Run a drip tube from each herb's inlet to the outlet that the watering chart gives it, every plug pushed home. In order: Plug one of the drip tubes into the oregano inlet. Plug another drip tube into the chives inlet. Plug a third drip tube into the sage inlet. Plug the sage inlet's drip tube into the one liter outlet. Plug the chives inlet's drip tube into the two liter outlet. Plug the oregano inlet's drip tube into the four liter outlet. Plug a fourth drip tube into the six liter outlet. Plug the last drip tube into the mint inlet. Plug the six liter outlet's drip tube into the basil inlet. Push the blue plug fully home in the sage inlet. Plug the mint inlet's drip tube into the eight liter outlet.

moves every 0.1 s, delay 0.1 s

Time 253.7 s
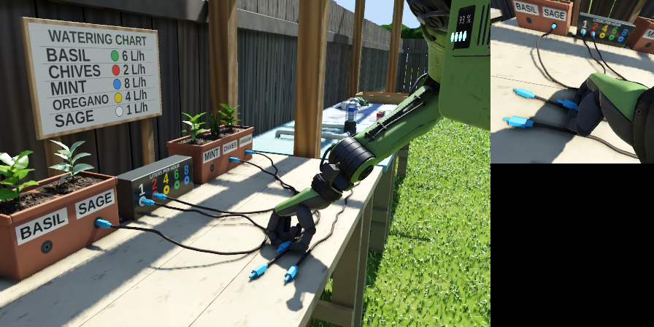C516 R525596421486592464420511559001t518535605i519558606m506543572r490541564e611517454

R495490502503503499500t502521487i504479487m500500497r500500497
R491481505505506498500i504479487m500500497r500500497
R486476510507510498500m500500497
R483476515508514499500t503520488i504478485m500500497r500501497
R480479520507517501500
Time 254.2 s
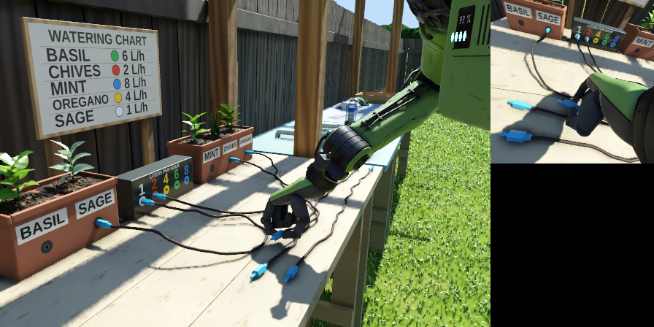C516 R521590423485595471426509566000t518538604i519559607m506543567r490541559e607516457

R479484522505519503500i505478484m500501498r500501498
R478488523504519503500
R477490524504519503500i505478483m500501498r500501499
R476492525503519504500
R475493526502520504500
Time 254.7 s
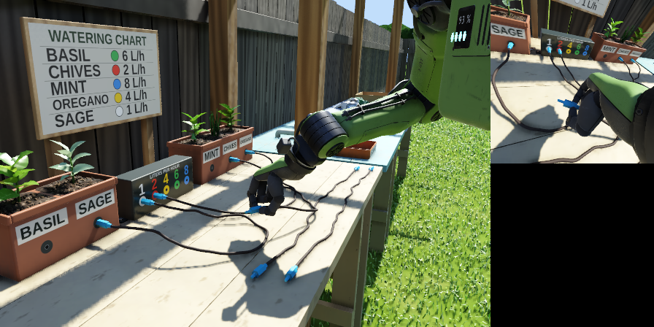C516 R510582436475596486452500587000t518538604i518558607m506545563r490542556e600524454

R475495527501520503500
R476496527501520503500
R476496527500519502500
R476497527500519502500
R475498528499520501500
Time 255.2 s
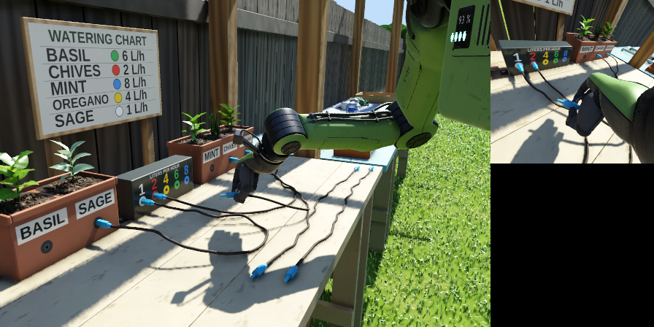C516 R497580450467594498486497599000t518538604i518558607m506545563r490543556e588537448

R475500528498520501500
R474501527497519500500
R474502527496519499500
R474504527495518498500
R474507526494516497500
